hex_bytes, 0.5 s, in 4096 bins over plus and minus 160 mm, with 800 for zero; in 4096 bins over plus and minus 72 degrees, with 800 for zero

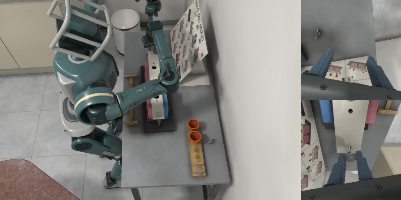R -50 1187 1104, -10 95 29, -95 0 -32, 21. L -43 1197 1337, 0 100 0, 38 0 92, 66. Base. Camera 1378, -4 84 55, 100 5 0

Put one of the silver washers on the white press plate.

7F57FB818800800800FFF800800800800800800678800800800
